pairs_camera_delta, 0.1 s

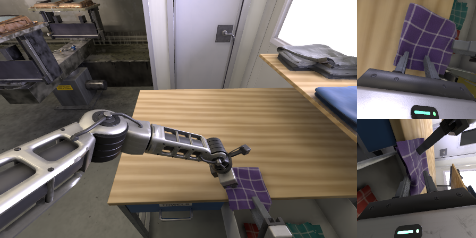R 253 286 497, -4 -43 90, -1 -90 -43, 35. L 197 222 558, 47 63 62, 6 68 -73, 39. Base. Head 0 43. Camera 1361, 0 -73 -68

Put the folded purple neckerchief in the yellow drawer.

R: position x=+0 y=+1 z=+8 rotation rx=+0.5 ry=+0.0 rz=+0.0 grip=+17 | L: position x=-1 y=-1 z=+4 rotation rx=-0.1 ry=-0.2 rz=+0.0 grip=+1 | base forward=+0 left=+0 turn_left=+0.0
